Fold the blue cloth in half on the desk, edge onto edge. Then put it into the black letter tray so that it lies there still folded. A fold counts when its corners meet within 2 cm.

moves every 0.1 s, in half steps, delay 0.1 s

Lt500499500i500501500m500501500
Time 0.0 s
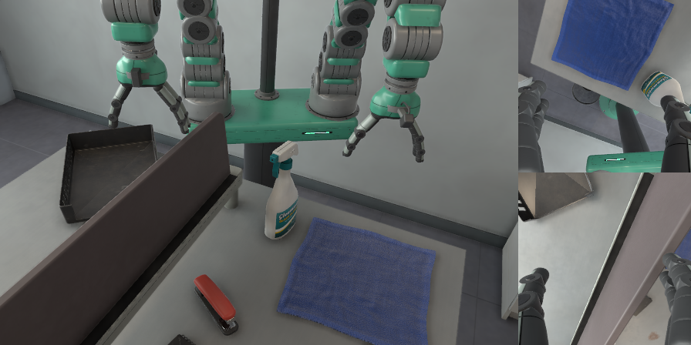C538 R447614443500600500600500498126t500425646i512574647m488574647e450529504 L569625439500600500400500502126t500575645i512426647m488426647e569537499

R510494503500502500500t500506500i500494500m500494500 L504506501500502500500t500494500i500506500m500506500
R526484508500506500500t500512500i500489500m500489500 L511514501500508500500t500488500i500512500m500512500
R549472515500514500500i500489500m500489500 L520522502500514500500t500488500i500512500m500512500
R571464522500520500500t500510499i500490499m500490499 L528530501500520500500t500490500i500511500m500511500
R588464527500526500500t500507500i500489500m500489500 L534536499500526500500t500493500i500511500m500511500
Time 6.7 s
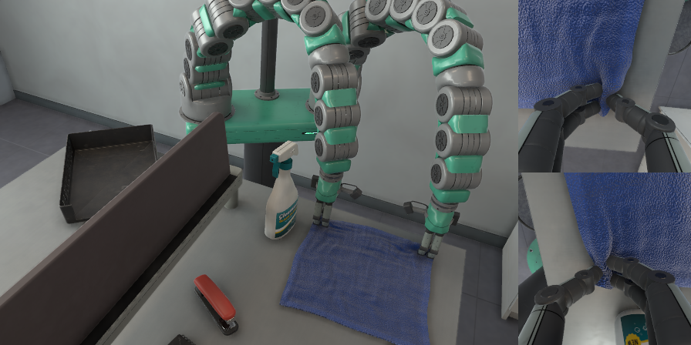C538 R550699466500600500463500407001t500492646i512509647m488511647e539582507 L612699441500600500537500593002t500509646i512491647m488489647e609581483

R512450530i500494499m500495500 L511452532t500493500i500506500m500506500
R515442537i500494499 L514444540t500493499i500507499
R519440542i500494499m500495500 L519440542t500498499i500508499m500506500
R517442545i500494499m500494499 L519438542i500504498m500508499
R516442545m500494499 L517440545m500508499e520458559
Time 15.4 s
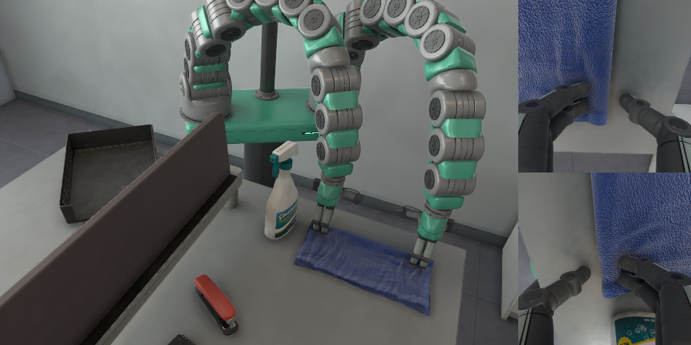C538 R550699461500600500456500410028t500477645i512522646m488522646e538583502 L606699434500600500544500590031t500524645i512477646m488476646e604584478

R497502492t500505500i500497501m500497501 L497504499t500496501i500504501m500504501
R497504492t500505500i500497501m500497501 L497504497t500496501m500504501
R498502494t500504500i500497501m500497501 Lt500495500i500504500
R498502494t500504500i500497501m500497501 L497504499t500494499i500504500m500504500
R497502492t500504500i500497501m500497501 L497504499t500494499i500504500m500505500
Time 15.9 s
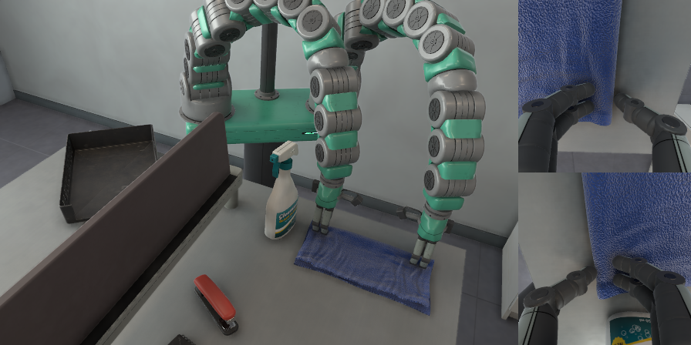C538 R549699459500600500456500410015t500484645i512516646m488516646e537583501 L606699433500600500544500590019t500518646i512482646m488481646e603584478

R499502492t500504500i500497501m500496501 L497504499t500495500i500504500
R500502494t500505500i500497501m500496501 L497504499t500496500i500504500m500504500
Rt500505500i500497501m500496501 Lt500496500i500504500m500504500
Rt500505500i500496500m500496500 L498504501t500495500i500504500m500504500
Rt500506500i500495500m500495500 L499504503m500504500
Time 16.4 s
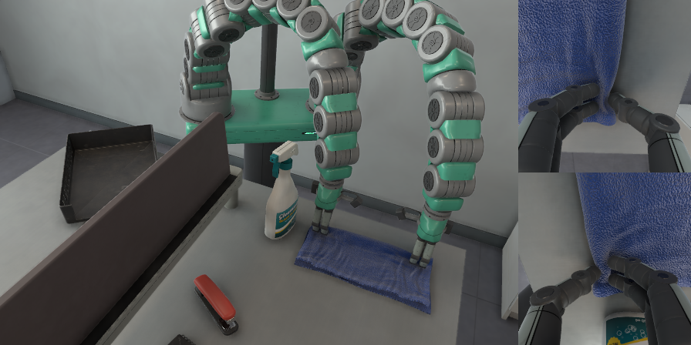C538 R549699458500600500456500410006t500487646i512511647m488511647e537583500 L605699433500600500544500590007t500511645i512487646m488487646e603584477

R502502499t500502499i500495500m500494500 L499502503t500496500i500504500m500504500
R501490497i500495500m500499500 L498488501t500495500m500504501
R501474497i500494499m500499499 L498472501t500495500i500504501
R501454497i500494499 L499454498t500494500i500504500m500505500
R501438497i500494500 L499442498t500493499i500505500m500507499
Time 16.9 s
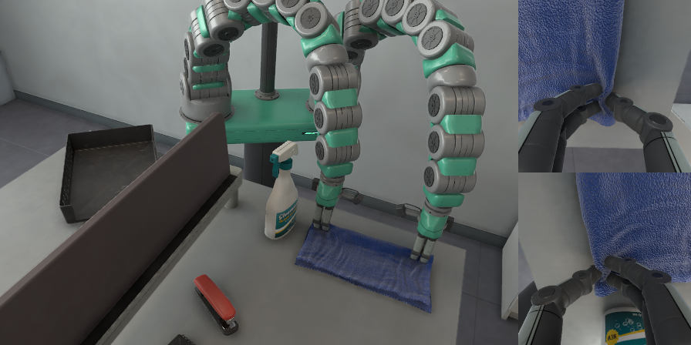C538 R549694458500600500456500410002t500489646i512506647m488509647e536580501 L605693433500600500544500590001t500508647i512490647m488490648e602580479

R499432498i500495500 L499432498t500497499i500507499m500508499
R499430498t500505498i500496498m500496499 L501428497m500508499
R501430504t500516493i500488493m500488495 L503430503i500508499m500503498
R503430509t500525486i500482489m500481491 L505432509i500508499
R508434516t500526485i500479488m500481490 L510432516t500485493i500510495m500512495
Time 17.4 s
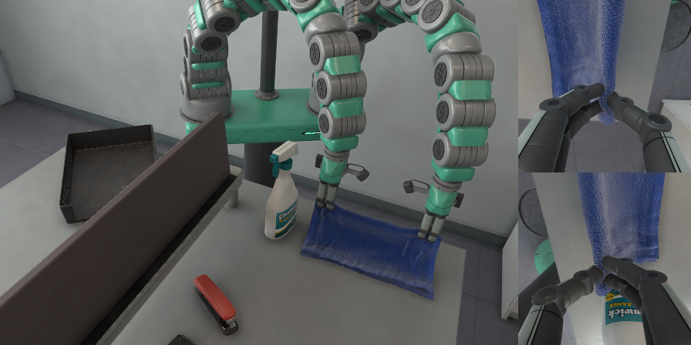C538 R550675458500600500456500410000t500491645i512504647m488506645e532568507 L605675433500600500544500590000t500510648i512493649m488491648e602568485

R511436526 L512434523t500475487i500517491m500520491
R517440532 L515442533t500468480i500523486m500526487
R519446538 L519446538
R521452542 L520450540
R520456540 L519456538
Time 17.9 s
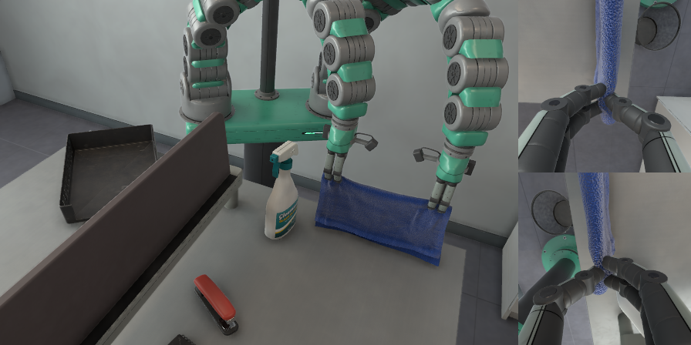C538 R554660467500600500456500410000t500492645i512504647m488506645e532559519 L610659442500600499544501590000t500507647i512494647m488493648e605557497

R517464530 L515466531
R512474521e503494527 L510474524
R506486513 L505488513
R501496504
hold
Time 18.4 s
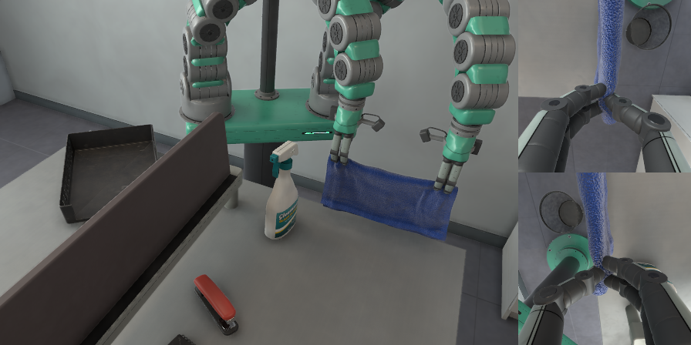C538 R556654472500600500456500410000t500492645i512504647m488506645e533557525 L612654447500600500544500590000t500507647i512494647m488493648e607553503

hold
hold
hold
R499500503 L499498503
R490496514 L489494512
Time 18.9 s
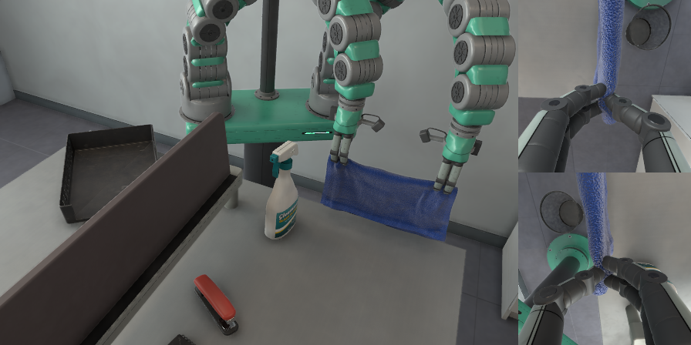C538 R556654472500600500456500410000t500492645i512504647m488506645e533557525 L612654448500600500544500590000t500507647i512494647m488493648e607553503

R478490529 L479490526
R464482544 L464484544
R453478554 L454478556
R438476566 L441472569e480466564
R425472572501498502500 L431470576501498502500
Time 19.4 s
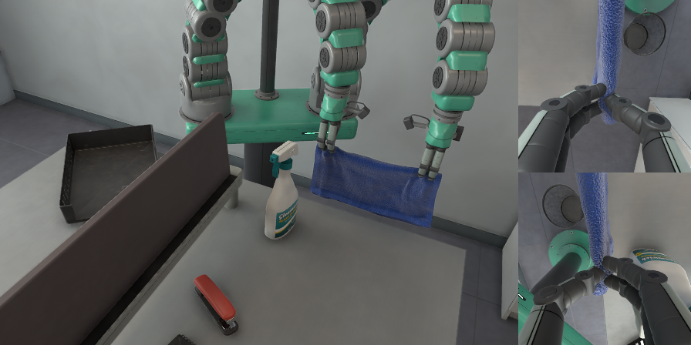C538 R545649484501600500456500410000t500492645i512504647m488506645e528552539 L601649460501600500543500590000t500507647i512494647m488493648e603546514

R418470570501494502500 L421470578501496502500
R413470566501494502500 L418470577503492501500
R408472557501492504500 L413470574503490501500
R402472548501488504500 L410472571501488502500
R395476540503484503500 L406474566501486502500
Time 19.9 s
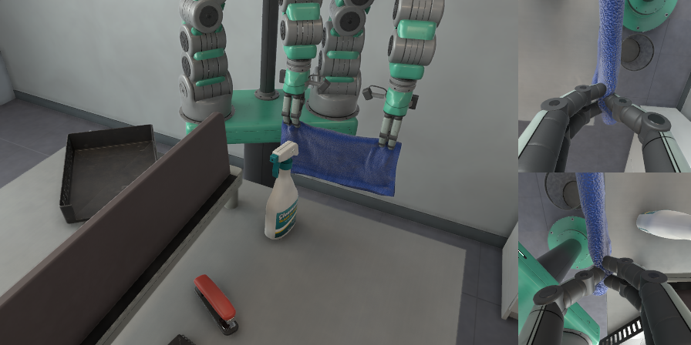C538 R522642500501600499463500407000t500492645i512504647m488506645e513544557 L579642480500600499537500593000t500507647i512495647m488493648e589536532

R392476531503482501500 L404476560503484501500
R388480519501482502500 L399478558503482501500
R384478508501480502500 L395480553503480501500
R384482500501478504500e440476493 L393482545501478502500
R384486493501478504500e442478486 L391482540501476502500
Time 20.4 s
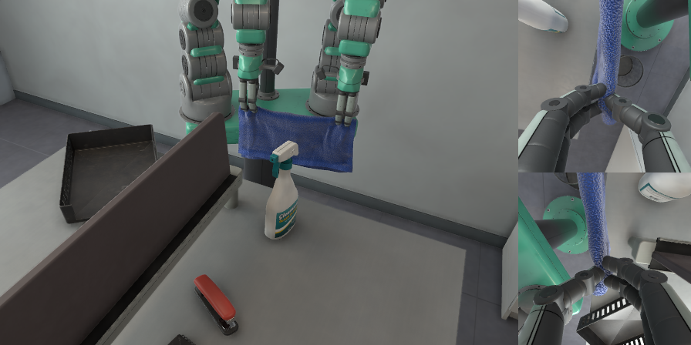C538 R492636505501600500480500402000t500492645i512504647m488506645e494536560 L553636495501600500520500598000t500507646i512495647m488493648e569530544

R383488492501478502500e438478481 L388484538501478502500
R383488492501480502500e433478478 L387486534501480502500
R385490493499482503500e435480478 L385490529501482502500
R386492495499486503500 L384492525503486501500
R384496500501490502500 L382494519501490502500
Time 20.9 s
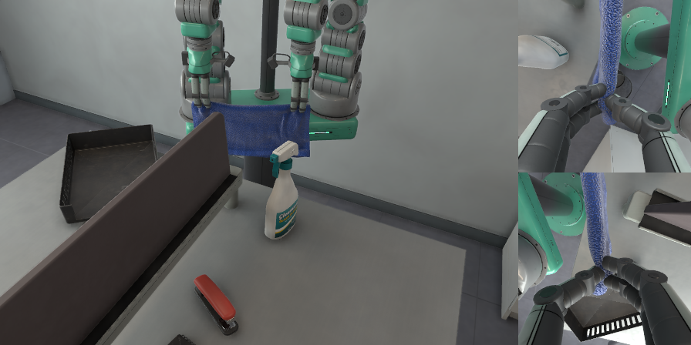C538 R462633503501600500497500400000t500492645i512504647m488506645e476530555 L523633503501600500503500600000t500507646i512495647m488493648e547529550

R382498502501494502500 L381496516501494502500
R384500508 L381500509501498502500
R384502514499504503500 L380500503501504502500
R386504520499510503500 L382502500501510502500i500521488
R388506524501516502500 L382506494501516502500
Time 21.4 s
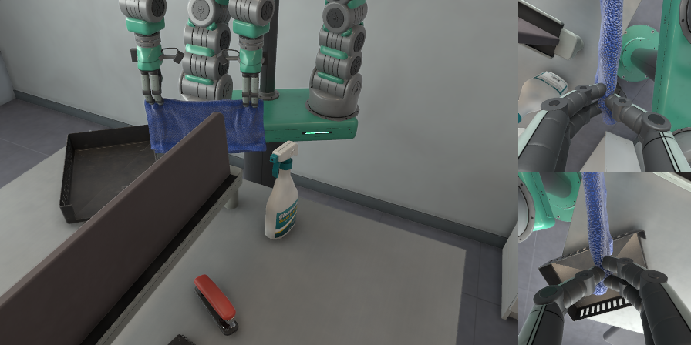C538 R431633506501600500496500400000t500492645i512504647m488506645e457528551 L492633506501600500503500600000t500507646i512495647m488493648e525532549

R388508530501520502500 L383508485501522502500
R392510535501526502500 L383510481499526503500
R397512538501530502500 L383512474499532503500
R403512538501534502500 L385512467501536502500
R412512539501538504500 L388514462501538502500
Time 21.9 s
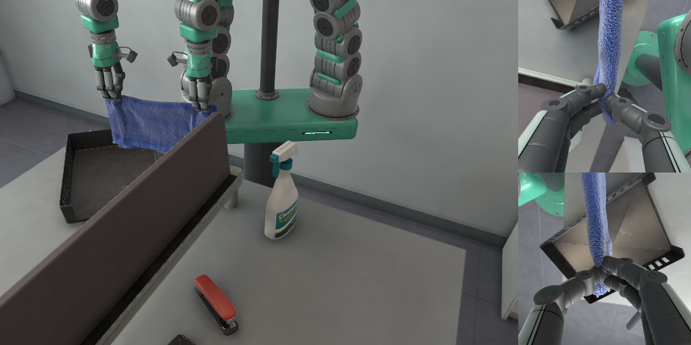C538 R402636515501600500472500404000t500492645i512504647m488506645e439529550 L462636500501600500528499596000t500507646i512495647m488494647e503539539

R423512539501538504500 L389514460499540504500
R431514539501538502500e463508490 L393514459499540504500
R438516534500540500500 L395514458499540503500
R445514531501540502500 L397516459499542503500
R451514530501540504500 L400516462499542503500
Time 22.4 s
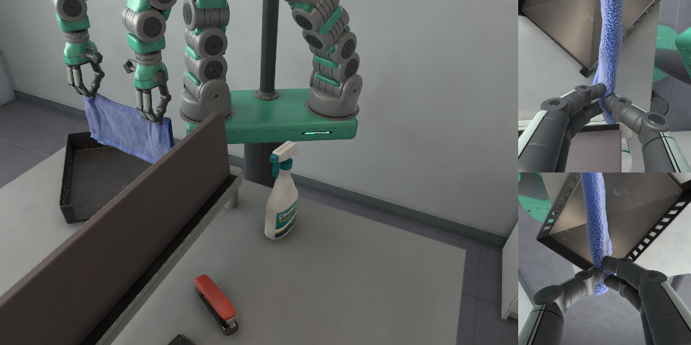C538 R384640525501600500439500421000t500492645i512504647m488506645e428531548 L434639490501600500561499580000t500507646i512495647m488494647e483553524

R456514526501538502500 L400516462494540508500
R461514522500536500500 L405516465492538513500
R466512518501534502500 L411514469489536517500
R472510516501534502500 L416512472486534520500
R477510512501532502500 L419512475484532522500
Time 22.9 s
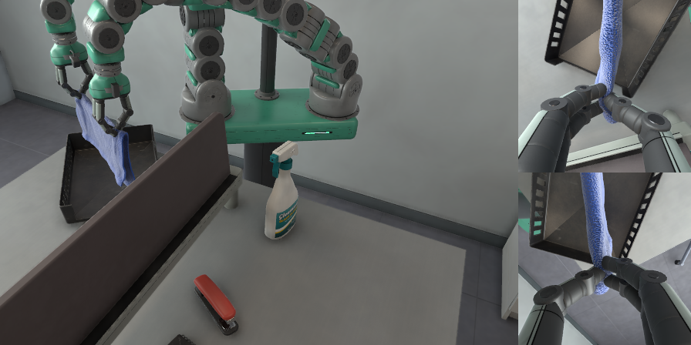C538 R374643531500600500416500445000t500492645i512503646m488506645e421533545 L409643481490599494583512555000t500507646i512495647m488494647e471568516

R478510510500530500500 L425510477482532521500t500471482
R482510508500528500500 L430512480481530519500e484516508
R484510508500526500500 L435512484483526518500
R487508506500522500500 L445510487484522516500
R491506503500518500500 L454508488487518513500
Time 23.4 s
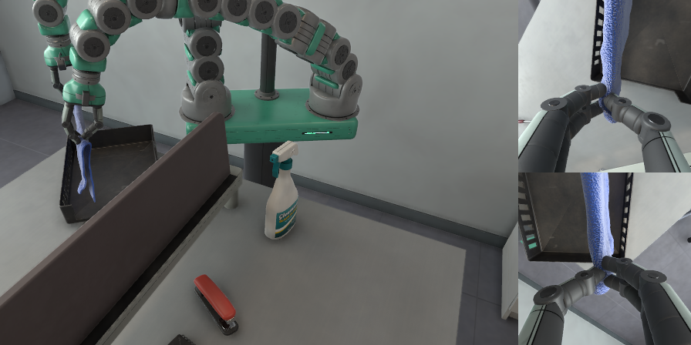C538 R369646533500600500405500468000t500492644i512503646m488506645e416535543 L391646476472595485590531530000t500506646i512495647m488494647e466573517

R494506502500514500500 L465506491489514510500
R496504501500510500500 L475504494492510509500
R498502501 L487502498496506506500
hold
hold
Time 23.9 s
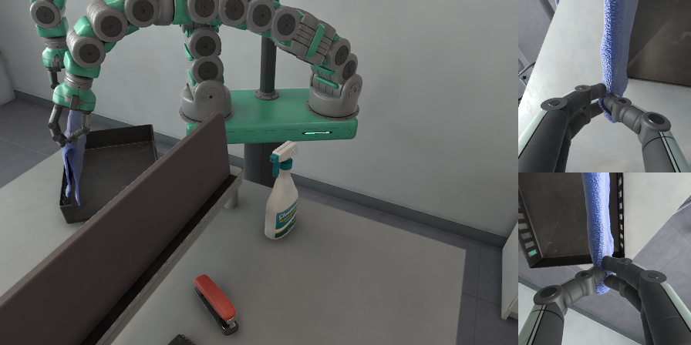C538 R368647533500600500403500475000t500492644i512503646m488506645e415536542 L385647475465592482590538521000t500506646i512495647m488494647e465576517

hold
hold
hold
hold
hold
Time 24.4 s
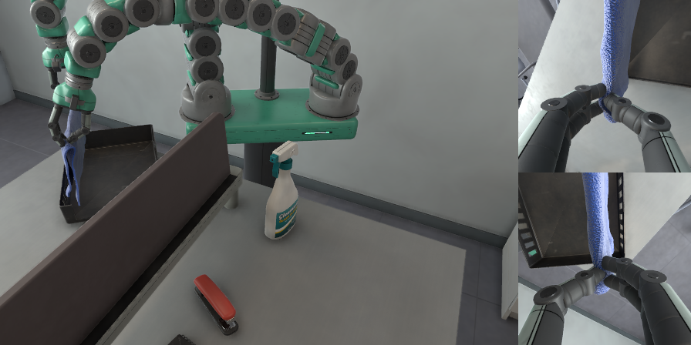C538 R368647533500600500403500475000t500492644i512503646m488506645e415536542 L385647475465592482590538521000t500506646i512495647m488494647e465575517

hold
hold
hold
hold
hold
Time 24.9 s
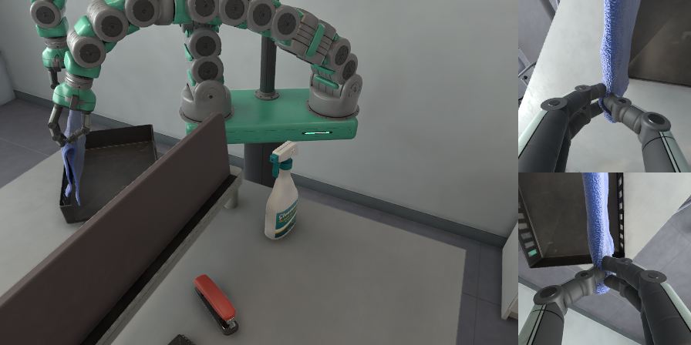C538 R368647533500600500403500475000t500492644i512503646m488506645e415536542 L385647475465592482590538521000t500506646i512495647m488494647e465575517

hold
hold
hold
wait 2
R494516502 L496518499
R485534501 L487534498
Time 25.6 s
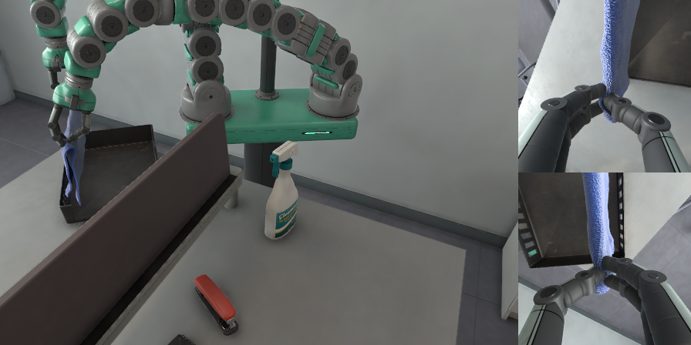C538 R368648533500600500403500475000t500492644i512503646m488506645e415537542 L385648475465592482590538521000t500506646i512495647m488494647e465576517

R468544494 L468544494498500505500
R449542488 L452542489494500513500
R447534487 L449536488493502515500
R458524489 L460526488494502513500
R489520498 L490524497499500503500
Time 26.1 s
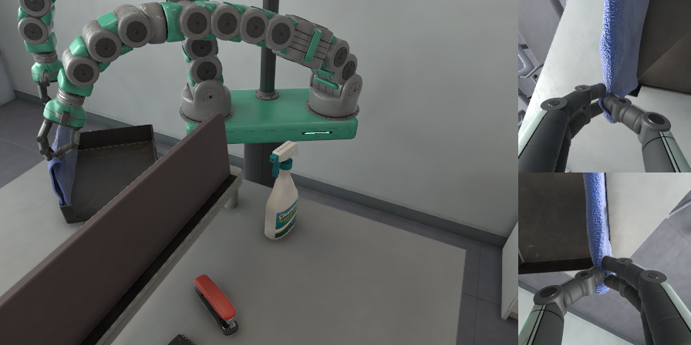C538 R357658531501600500403501475000t500492644i512503646m488506645e401543539 L374657472458588479586546519000t500506646i512495647m488494647e460587515

R519524506 L518524504502500493500
R541536514 L537534510507500485500
R550548517 L547546514510500480500
R549556515 L549558513511500477500
R547560514 L546562512510500480500
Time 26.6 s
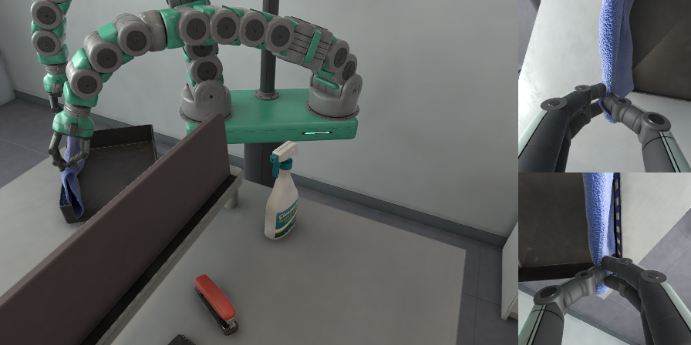C538 R366668533500600500403500475000t500492644i512503646m488506645e403547540 L384668475470594484592533522000t500506646i512495647m488494647e460589514

R547560514 L546562512510500480500
R549560515501500497500 L549560513511498477500
R549556515504498492500 L549556513512498479500
R549554515504498488500 L547554514510498480500
R547550514504500486500 L544550512509500482500
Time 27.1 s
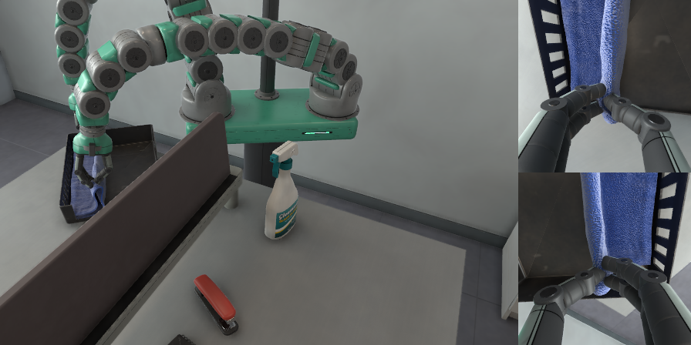C538 R380684537505600502404505474000t500492644i512503646m488506645e399556540 L397684479488599493596514525000t500506646i512495647m488494647e459595511

R540544512506500485500 L540546512507500485500
R531536510506498485500 L535538509507498489500
R526530508504498488500 L528530507506498492500
R521524506503500490500 L521522506504498494500
R516518505504500492500 L516518505502500495500
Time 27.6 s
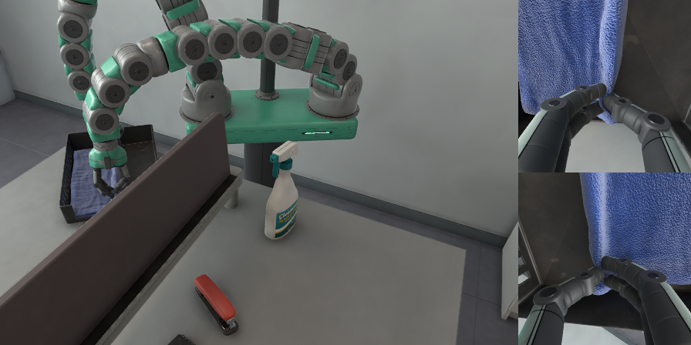C538 R388693540516599506405517474000t500492645i512503646m488506645e393563537 L405693481496600498596504527000t500506646i512495647m488494647e459598510

L510510503
hold
R500500500
hold
R500500500499500498500i500481489 Lt500472482m500523487
Rt500512492i500492494m500493495 Lt500484490i500509494m500512493
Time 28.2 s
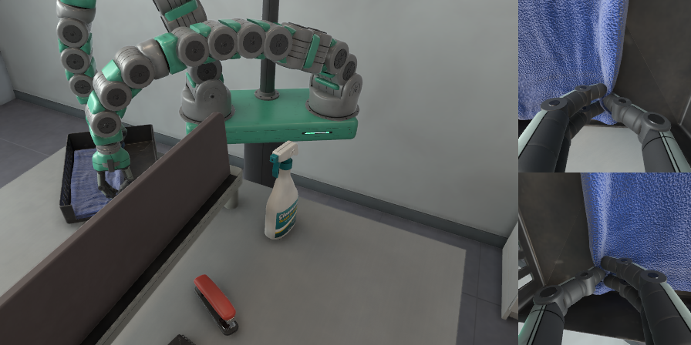C538 R390695540519598507406520474000t500492645i512503646m488506645e391565536 L407695482498600499596502526000t500506646i512495647m488494647e459599510

R498498501t500490500i500515500m500514501 Lt500510498i500487499m500489499
R498494501t500474501i500530500m500527501 L500498500t500526500i500477500m500478500
R500492500t500470502i500531501m500530502 L500494500t500527500i500475500m500470499
R500492500i500524500m500522501 L500492500t500525500i500476500m500475500
R500492500t500490500i500511500m500510500 L500494500t500512500i500486500m500487500
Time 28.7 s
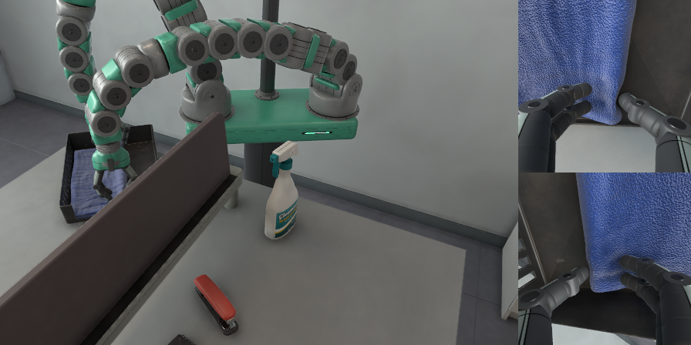C538 R390693540519598507406520474049t500466646i512532647m488533647e392564537 L407694482498600499596502526045t500532646i512471646m488469647e459599510

R500492500t500498500m500503500 L500494500t500505500i500493500
R500490500 L500490500
R500480500500500500500 L500480500499500503500
R500466500501500502500 L497466499
R495450498499500503500 L494450500498500505500
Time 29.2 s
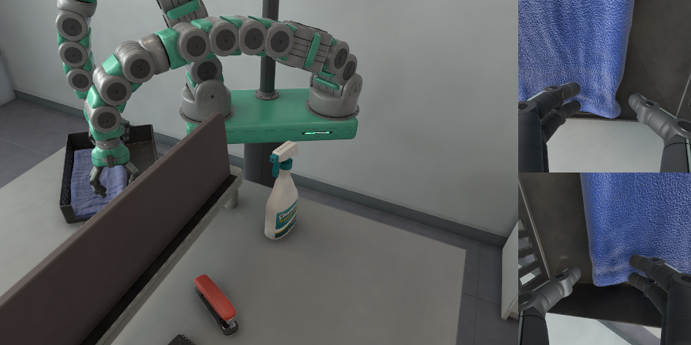C538 R390688540518598507405520474055t500463646i512536647m488536647e396560537 L407689481497600498596503526056t500537646i512464646m488464647e460595511

R488436496498500505500 L489436498496500508500
R477428493498500505500e548450505 L478426493495500510500
R467426490498502507500e540454501 L466422488492500513500
R461432490498502507500 L461432490492502513500
R463442490498500507500 L463446491494502513500
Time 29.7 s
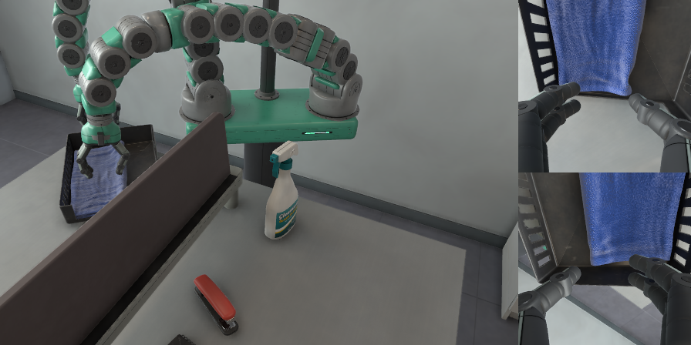C538 R383670538512599504404513475055t500463646i512536647m488536647e407547540 L400670480487599493596514525056t500537646i512464646m488464647e463585513

R470458491498500505500 L470460491495500510500
R481472494499500503500 L478470493496500508500
R489486498 L489484498498500505500
hold
hold
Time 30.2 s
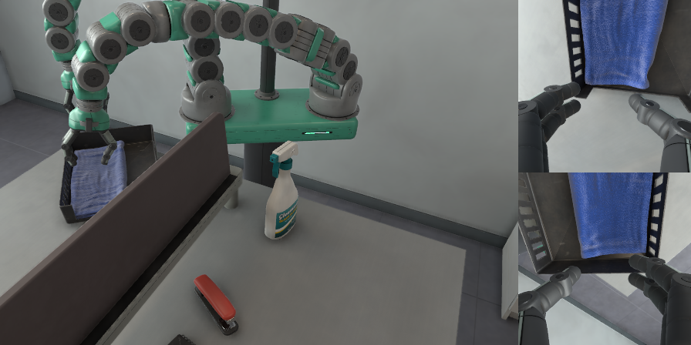C538 R378663537510599504404510474055t500463646i512536647m488536647e409544541 L395664478481598490595521525056t500537646i512464646m488464647e463583514

R499500498
hold
hold
hold
hold
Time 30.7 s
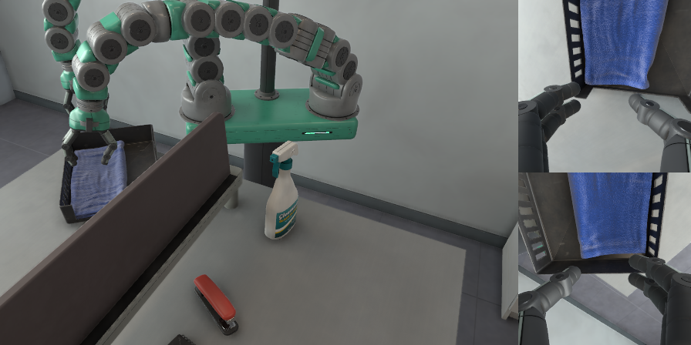C538 R378663537510599503404510474055t500463646i512536647m488536647e409544540 L395664478481598490595521525056t500537646i512464646m488464647e463583514

hold
hold
hold
hold
hold
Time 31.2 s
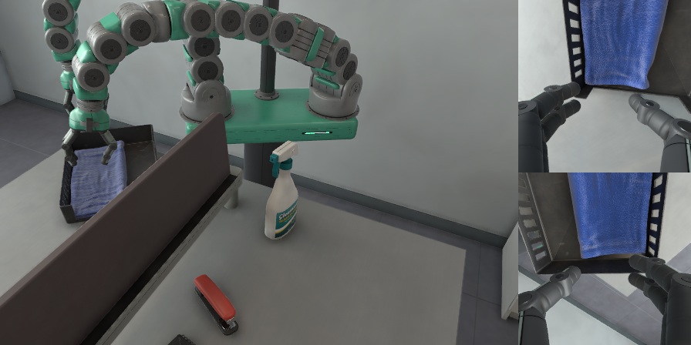C538 R378663537510599503404510474055t500463646i512536647m488536647e409544540 L395664478481598490595521525056t500537646i512464646m488464647e463583514

done
